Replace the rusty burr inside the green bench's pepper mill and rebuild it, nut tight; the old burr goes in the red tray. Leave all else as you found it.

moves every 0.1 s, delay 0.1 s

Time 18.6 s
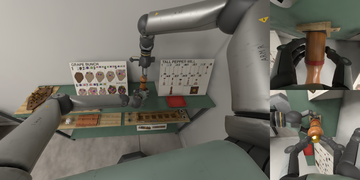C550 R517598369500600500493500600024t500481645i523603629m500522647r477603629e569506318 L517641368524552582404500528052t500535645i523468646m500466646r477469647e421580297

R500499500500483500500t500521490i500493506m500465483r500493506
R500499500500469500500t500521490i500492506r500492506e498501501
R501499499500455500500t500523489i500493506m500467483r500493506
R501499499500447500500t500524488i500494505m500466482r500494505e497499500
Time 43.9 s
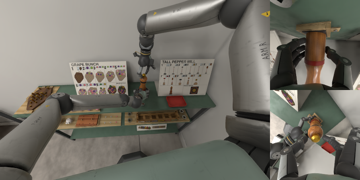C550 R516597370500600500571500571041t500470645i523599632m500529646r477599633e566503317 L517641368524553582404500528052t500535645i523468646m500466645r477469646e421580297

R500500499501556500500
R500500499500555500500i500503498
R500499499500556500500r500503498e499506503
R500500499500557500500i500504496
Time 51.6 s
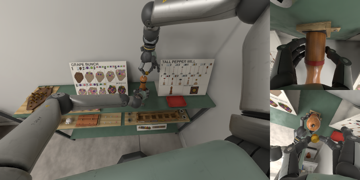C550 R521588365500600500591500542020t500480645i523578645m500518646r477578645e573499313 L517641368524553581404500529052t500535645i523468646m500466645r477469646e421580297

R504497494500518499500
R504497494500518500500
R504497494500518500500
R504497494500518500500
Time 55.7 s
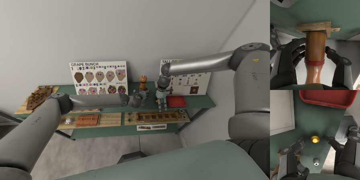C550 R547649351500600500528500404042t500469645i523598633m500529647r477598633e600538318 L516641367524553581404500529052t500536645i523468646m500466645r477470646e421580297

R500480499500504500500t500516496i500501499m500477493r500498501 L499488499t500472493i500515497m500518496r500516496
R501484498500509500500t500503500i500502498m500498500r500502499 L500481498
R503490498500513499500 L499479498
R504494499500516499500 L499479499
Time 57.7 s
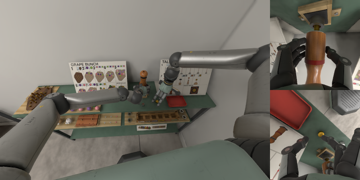C550 R555635351500600500431500427035t500473645i523602629m500525646r477602629e610535311 L516629367524553581404500529052t500536645i523469646m500467645r477470646e418579296

hold
hold
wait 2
R499498497 L498498498
hold
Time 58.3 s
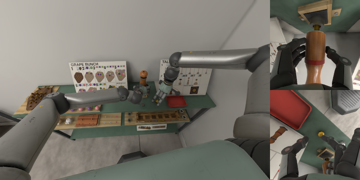C550 R555635351499600500431500428035t500473645i523602629m500525646r477602629e610535311 L516629367524553581404500529052t500536645i523469646m500467645r477470646e418579296

hold
hold
Rt500497501m500503501 L499499499
Rt500486504m500514504
Rt500473505m500531504
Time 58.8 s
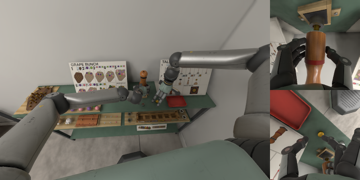C550 R554635351499600500431500428038t500471645i523602629m500527647r477602629e610535311 L516629367524553581404500529052t500536645i523469646m500467645r477470646e418579296

Rt500461501m500540500
Rt500465497m500535496
Rt500476496
Rt500486496
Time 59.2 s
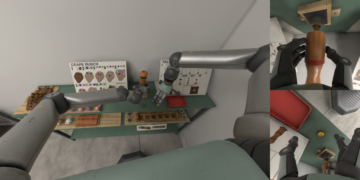C550 R554635351499600500431500428115t500435648i523602629m500568648r477602629e610535311 L516629367524553581404500529052t500536645i523469646m500467645r477470646e418578296

Rt500491497
Rt500495498
Rt500501499m500496500 L499493498
R500499499t500506500m500493500 L499485498
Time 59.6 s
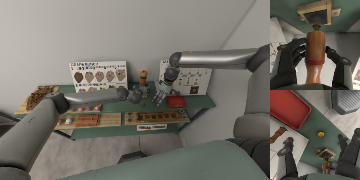C550 R554635351499600500431500428126t500425645i523602629m500573647r477602629e610535311 L516629367524553581404500529052t500536645i523469646m500467645r477470646e418578296

Rt500509500m500490500 L499475499
Rt500510500m500490500 L499466499
Rt500510500m500490500 L500460498
Rt500508500m500489500 L500460498
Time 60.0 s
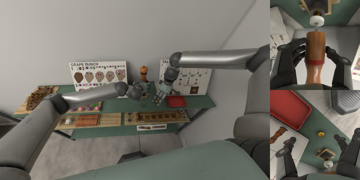C550 R555635351499600500431499428108t500435646i523602629m500561647r477602629e610535311 L516618367524553581404500529052t500536645i523469646m500467645r477470646e418579295

Rt500506500m500489500 L500459498e512504502
Rt500506499m500489500 L499460498t500472492m500516496r500513497e515502503
R497499499501501500500t500506499m500489497 L499460499e518501504
R492500499501504502500t500507499m500488492 L499460498e522499505
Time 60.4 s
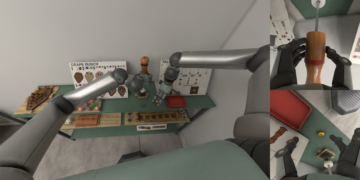C550 R555635351499600500431500428087t500443645i523602629m500548647r477602629e610535311 L516601367525553581404500529052t500536645i523469646m500467645r477470646e422582296

R486500500503507504500t500508500m500489489 L499460498
R480501501504511506500t500509499m500495493 L499462498e523487509
R475502502505514507500t500509496m500496493 L493468499e508478510
R473502502506515508500t500510493m500498496 L483480500e489476506
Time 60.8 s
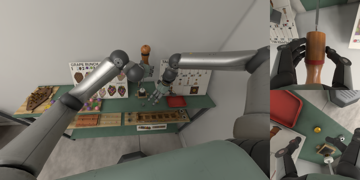C550 R548636352493600505422497438067t500452645i523602629m500536637r477602629e610536311 L516584367525553581404500529052t500536645i523469646m500467645r477470646e431580299

R472502501507515507500t500509490 L471489501e469477502
R472501501508516507500t500506493 L461495502e453474497
R473501501508515507500t500504494 L457497502e447472492
R474502502508515506500t500502496 L455498502e448472486
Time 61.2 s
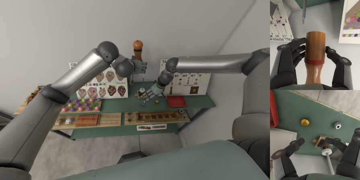C550 R536637353485597518410494457053t500463636i523602629m500534633r477602629e609539312 L503581368524553581404500529052t500536645i523469646m500467645r477470646e420569299

R474502502508515505500t500501501m500496499 L457498502e453485483
R474502502508515505500t500504502i500496504m500490497r500496504 L457498503e460498480
R475503502508515505500t500500499i500501500m500501500r500501500 L457499503
R474503501509515504500 L455498503
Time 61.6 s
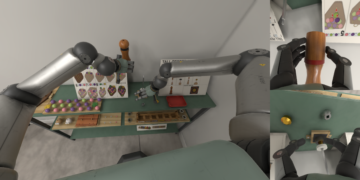C550 R525638355483593532403490478045t500465634i523601631m500528632r477601631e605542316 L484580370524553581404500529052t500536645i523469646m500467645r477470646e400562293

R477501500508513503500 L456498502
R483500500506509502500 L456497502
R491500500504505501500 L457498502e475509475
R497500499 L457498503
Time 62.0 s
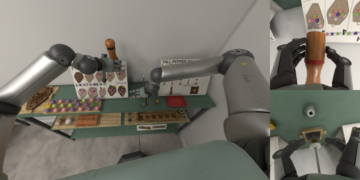C550 R517639356486589544401488493052t500465632i523602630m500534633r477602630e596544321 L466580372524553581404500529052t500536645i523469646m500467645r477471646e387564282

L457499503
L458498503
L463498502
L470498502
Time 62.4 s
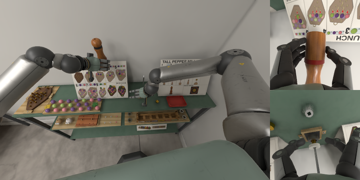C550 R517639356486588545401488494052t500464632i523602630m500534633r477602630e594545322 L447580373524553581404500529052t500536645i523469646m500467645r477471646e376566270

L483499500
hold
L500498499
hold
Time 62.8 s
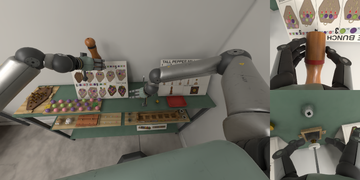C550 R517639356486588545401488494052t500464632i523602630m500534633r477602630e594545322 L440580374525553581404500529052t500536645i523469646m500467645r477470646e373566265

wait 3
R501499499
hold
hold
R501499499
hold
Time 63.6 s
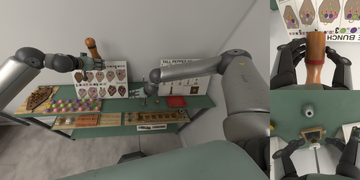C550 R517639356486588545401488494052t500464632i523602630m500534633r477602630e594545322 L440580374524553581404500529052t500536645i523469646m500467645r477470646e373566266

R501500500
R500504505
R501508512 L501499499
R501512517 L501499499
R500515521
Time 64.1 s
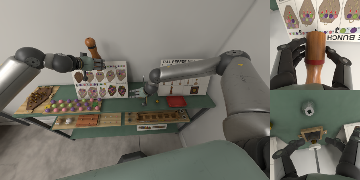C550 R517641359487588545401488494052t500464632i523602630m500534633r477602630e594546322 L440580374524553581404500529052t500536645i523469646m500467645r477471646e373566266

R500514521e493507502
R500511519t500502498m500498498e493504503
R500508515t500505497m500495498 Lm500516497r500512498
R500505510m500495498
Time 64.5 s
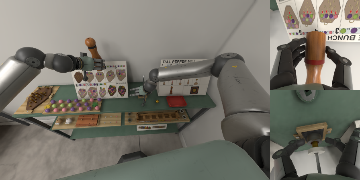C550 R517647368486588545401488494051t500465632i523602630m500534633r477602630e592549323 L441580374524553581404500529052t500536645i523469646m500467645r477470646e373566265

R500502505m500496499
Rm500495499
Rm500495500
Rt500504500m500499500
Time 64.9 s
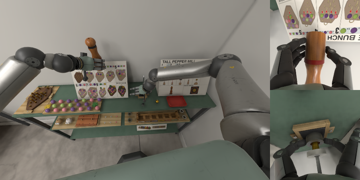C550 R517649371486588545401488494042t500469629i523602630m500528631r477602630e591550323 L441580374524553581404500529052t500536645i523469646m500467646r477470646e373566266

Rt500507499i500499500m500496499r500499500
Rt500509498i500496503m500493497r500496503
Rt500509497i500493505m500489495r500493505
R501498499i500494505r500494505
R500494499i500496503m500489496r500496503
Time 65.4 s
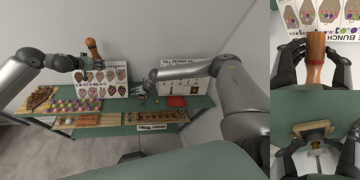C550 R517649371486588545401488494039t500471629i523595636m500528631r477595636e591550323 L441580374524553581404500529052t500536645i523469646m500467646r477470646e373566266

R500488499i500498501r500498501
R500482499i500498501r500498501
R501479498i500498501r500498501
R501479498i500495503r500495503
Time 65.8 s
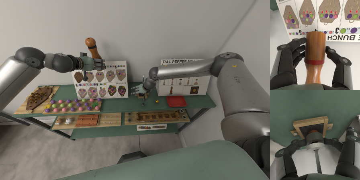C550 R517644371486588545401488494038t500471629i523589639m500528630r477589640e592548323 L441580374524553581404500529052t500536645i523469646m500467646r477470646e373566265

R500481499
R500488499
Ri500497502m500490497r500497502
hold
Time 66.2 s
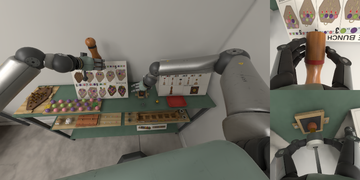C550 R517637371486588545401488494038t500471629i523585642m500528630r477585642e593544322 L441580374524553581404500529052t500536645i523469646m500467646r477470646e373566266

hold
R501489499i500500499r500500499
R501479499
R500469499i500500499r500500499e500484499
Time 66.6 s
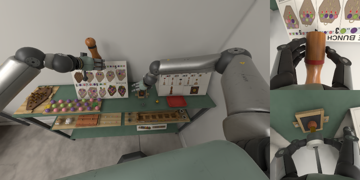C550 R517635371486588545401488494038t500471629i523583643m500528630r477583643e594544322 L441580374524553581404500529052t500536645i523469646m500467646r477470646e373566265

R500465499i500496502r500496502e500479498
R500462499i500494503r500494503
R500462499
R500462499
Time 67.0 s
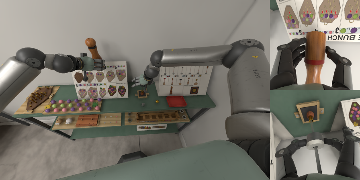C550 R517620371486588545401488494038t500471629i523579645m500528630r477579645e595536321 L441580374524553581404500529052t500536645i523469646m500467646r477470646e373566265

R501461499
R501461499e498481496
R500461499e498479495
R500462499e497476494
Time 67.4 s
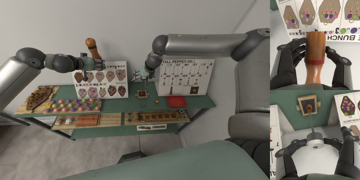C550 R517604371486588545401488494038t500471629i523578645m500528630r477578645e596528319 L440580374524553581404500529052t500536645i523469646m500467646r477470646e373566265

R500465498e496474493
R497472493e496479494
R493484485500501501500e495489498
R487499476500501502500e494497502
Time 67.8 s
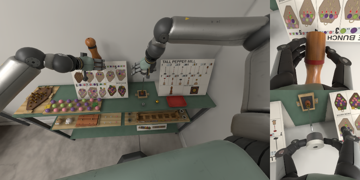C550 R516590369486588545401487494038t500471629i523578645m500528630r477577645e595518316 L441580374524553581404500529052t500536645i523469646m500467646r477470646e373566266

R482511470500500502500e491503506
R479526476e484509511
R477538483499500501500e478515515
R476544488499500501500e475520517
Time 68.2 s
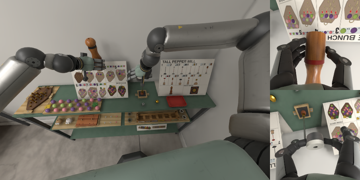C550 R508598359484588545401485494038t500471629i523578645m500528630r477577645e591518318 L440580374524553581404500529052t500536645i523469646m500467646r477470646e373566266

R476544489e475522516
R477545488500500501500e472525515
R477545488e471528514
R476544488e473532512
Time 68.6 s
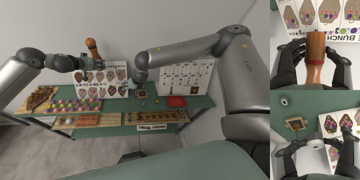C550 R497618354484588544401484495038t500471629i523578645m500528630r477577645e579527324 L441580374524553581404500529052t500536645i523469646m500467646r477470646e373566265

R476545488501499501500
R477544489
R478543490500500501500
R482540491
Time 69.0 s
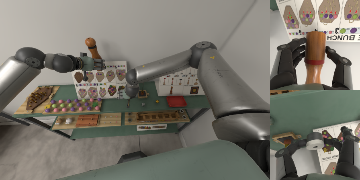C550 R487638350483588544402484494038t500471629i523578645m500528630r477577645e567541329 L441580374524553581404500529052t500536645i523469646m500467646r477470646e373566265

R489534494t500506497m500492498
R496525496t500502499m500497499e493517501
R500516498t500499500m500499500e497510500
R501506499m500501500e500505500
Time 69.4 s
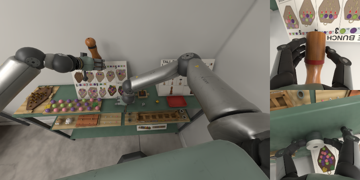C550 R482652348483588544402483495039t500471629i523578645m500528631r477577645e559552329 L441580374524553581404500529052t500536645i523469646m500467646r477470646e373566265

Rt500499500e501502501
R501502498500500500500t500498500m500501499
Rt500496500m500502499
Rt500491506i500505497m500506505r500508496
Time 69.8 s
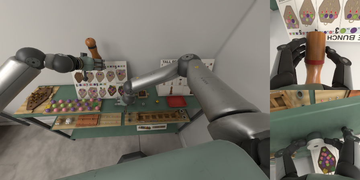C550 R482653349481588545402482495042t500470629i523579645m500530631r477577645e559553329 L441580374524553581404500529052t500536645i523469646m500467646r477470646e373566266

Rt500489507i500512493m500507507r500514492
Rt500488507i500513492m500504505r500514492
R503503499t500488505i500518488m500501501r500513491
R504503499t500488504r500511492
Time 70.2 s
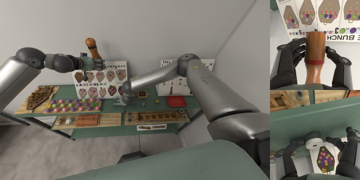C550 R481652349482588545402482494052t500467632i523590638m500537637r477590638e559553330 L441580374524553581404500529052t500536645i523469646m500467646r477470646e373566266

R505497498t500489503i500509493r500509493
R507490496t500496500i500505496m500498498r500507494
R513483496500500500500t500505496m500495495
R521478498m500495495r500503498
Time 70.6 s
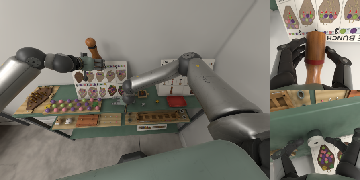C550 R483649347482588544402483494057t500461634i523602629m500535635r477601630e560551329 L441580374524553581404500529052t500536645i523469646m500467646r477470646e373566265

R532477502500500498500m500496496e528482498
R541479506500500497500t500503498m500496499e534479496
R546481508500500497500t500501499m500496500
R546483509500500497500m500497500
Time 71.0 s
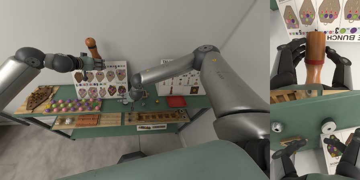C550 R497641349485588545401486494043t500468629i523603629m500529631r477603629e571544328 L441580374524553581404500529052t500536645i523469646m500467646r477470646e373566266

R544493512500500495500t500501501
R539503514500500494500t500504500
R527509511501500494500t500503500e509500497
R516510508501500495500e500501500
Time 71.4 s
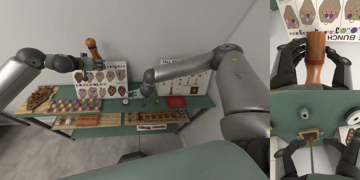C550 R515639355491589545400493494040t500470629i523603629m500527631r477603629e586541325 L440580374524553581404500529052t500536645i523469646m500467646r477470646e373566266

R506506504
R502502500
hold
R501499499
R501500500
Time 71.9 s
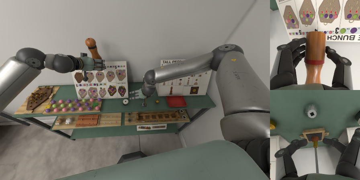C550 R518642357494589545400496494039t500471629i523603629m500527631r477603629e587542324 L441580374524553581404500529052t500536645i523469646m500467646r477470646e373566265

R500503505
R500507510
R500512516
R500514519
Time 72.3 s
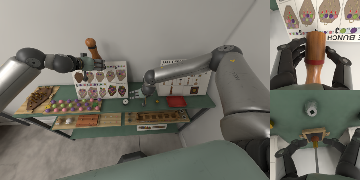C550 R517644359494589545400496494039t500471629i523603629m500527631r477603629e587543325 L441580374524553581404500529052t500536645i523469646m500467646r477470646e373566266

R499513519
R499510517t500501500m500498500
R500506514t500504500m500495500
R500504509m500495500
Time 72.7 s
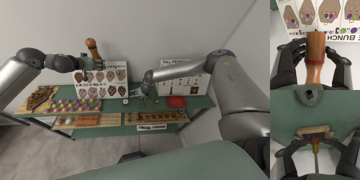C550 R517649368494589545400496494038t500471629i523603629m500527631r477603629e585547325 L441581374524553581404500529052t500536645i523469646m500467646r477470646e373566265

R501502504t500504500m500495500
Rm500495500
Rt500502501m500495500
Rt500502501m500499500
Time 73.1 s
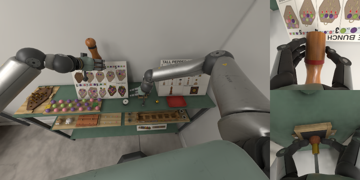C550 R517650371494589545400496494028t500475628i523603629m500521631r477603629e584548326 L441580374524553581404500529052t500536645i523469646m500467646r477470646e373566266

R500501499t500503501
Rt500501500i500499501m500496498
Rt500505498i500496503m500487494r500497503
R500500499t500509496i500494505m500481490r500494505
R500496499t500511495i500494505m500480489r500492506
R501490499t500512495i500494505m500480490r500494505
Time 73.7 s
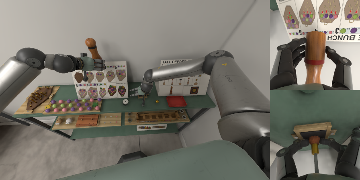C550 R517650371494589545400496494024t500477628i523599632m500518630r477599632e584548326 L441581374524553581404500529052t500536645i523469646m500467646r477470646e373566266

R501483499t500511495i500494505m500482491r500494505e500490501
R501479498t500507496i500493505m500488495r500493505e500487500
R501478499t500509496i500493505m500487494e500488500
R501480499t500510495m500485493
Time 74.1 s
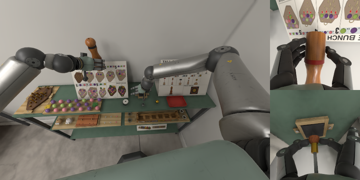C550 R517643370494589545400496494023t500477629i523592638m500518631r477591639e585543325 L441580374524553581404500529052t500536645i523469646m500467646r477470646e373566265

R500487499t500511494i500495503m500483491r500496503
Rt500512493i500497501m500481489r500495503
Rt500513493i500498501r500496502
Rt500514493i500497502m500479488r500500499
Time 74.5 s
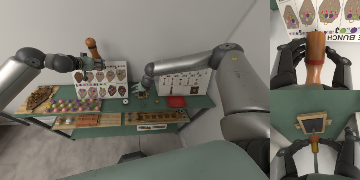C550 R517639370494589545400496494023t500477629i523586642m500518631r477585642e586541325 L441580374524553581404500529052t500536645i523469646m500467646r477470646e373566265

R501498499i500495502r500499500
R501490499i500497502r500497502
R500480499r500494503
R500470499t500514492i500498501r500496502
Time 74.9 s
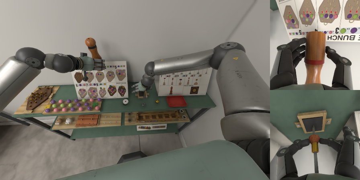C550 R517636370494589545400496494023t500477629i523582643m500518631r477583643e586540324 L441580374524553581404500529052t500536645i523469646m500467646r477470646e373566265

R501464499i500499500
R501461500i500500499r500498500e501479496
R501461499i500499500e501477495
R500460499i500497501r500498501
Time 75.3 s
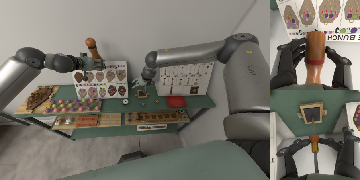C550 R517622371494589545400496494023t500477629i523581644m500518631r477579645e588532323 L441580374524553581404500529052t500536645i523469646m500467646r477470646e373566265

R500460499
R500461499
R500460500e497473492
R501462499e495469490
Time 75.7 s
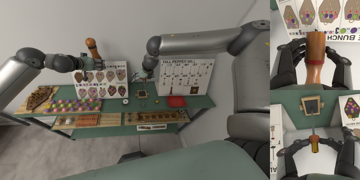C550 R517605370493589545400496494023t500477629i523579645m500518631r477578645e590524320 L441580374524553581404500529052t500536645i523469646m500467646r477470646e373566265

R501465497e497475491
R505477492500501500500e501482491
R510490485e506486490
R517503475499502500500e514494491
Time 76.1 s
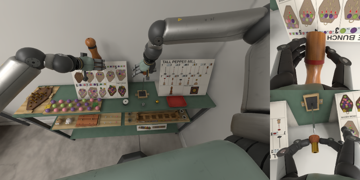C550 R518593369494589545400496495023t500477629i523578645m500518631r477578645e590512315 L441580374524553581404500529052t500536645i523469646m500467646r477470646e373566266

R523511469499503501500e521503492
R528517472499503501500e526510492
R533521478499503501500e530515490
R535524487499504501500e530519490
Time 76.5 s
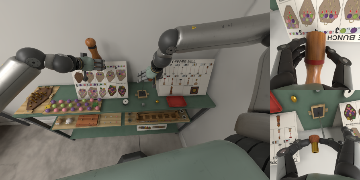C550 R528598357495589545400495498023t500477629i523578645m500518631r477578645e599512311 L441580374524553581404500529052t500536645i523469646m500467646r477470646e373566266

R536525494499504501500e530522489
R537525497499504501500
R537525496499504501500
R537525496499504502500
